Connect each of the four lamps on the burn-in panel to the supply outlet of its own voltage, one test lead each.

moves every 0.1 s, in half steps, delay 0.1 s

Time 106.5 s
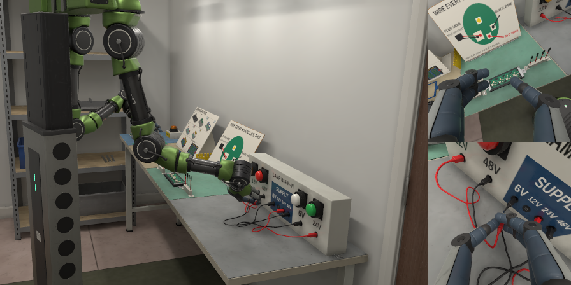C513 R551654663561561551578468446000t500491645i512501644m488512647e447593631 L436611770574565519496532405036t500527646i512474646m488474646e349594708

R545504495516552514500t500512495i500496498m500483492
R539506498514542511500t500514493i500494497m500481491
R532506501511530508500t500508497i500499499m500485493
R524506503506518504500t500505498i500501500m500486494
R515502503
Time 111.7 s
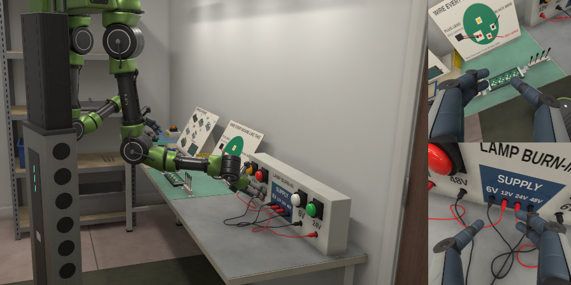C513 R547644657570562536558482421057t500462645i512536647m488537647e432595632 L435611770574565519496532405036t500527646i512474646m488474646e349594708

R480488492
hold
hold
hold
hold
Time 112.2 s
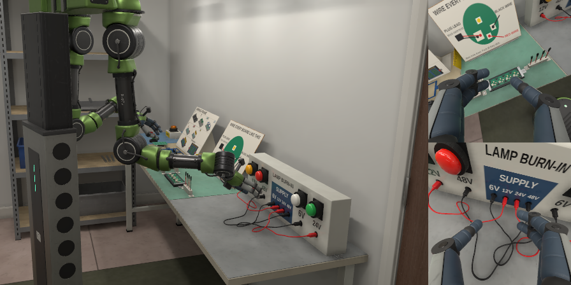C513 R544642656569562537558482421059t500461646i512537647m488538647e430595632 L436611770574565519496532405036t500527646i512474646m488474646e349594708

hold
R500498500
hold
hold
hold
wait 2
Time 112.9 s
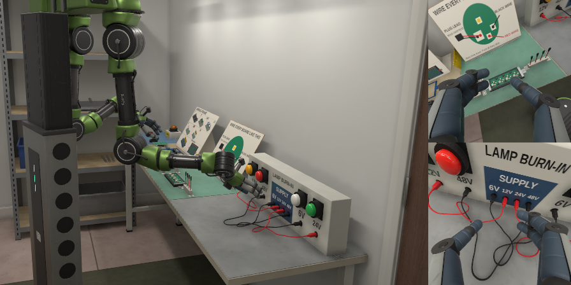C513 R544642656569562537558482421059t500461646i512537647m488538647e430595632 L436611770574565519496532405036t500527646i512474646m488474646e349594708

hold
hold
hold
hold
hold
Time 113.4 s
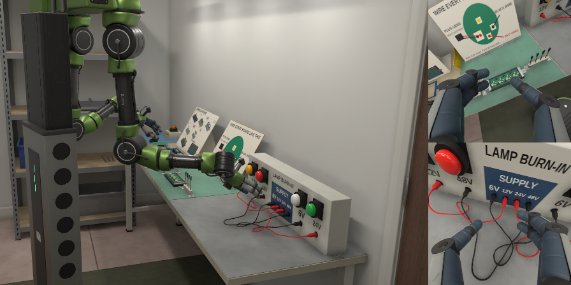C513 R544642656569562537558482421059t500461646i512537647m488538647e430595632 L436611770574565519496532405036t500527646i512474646m488474646e349594708

done
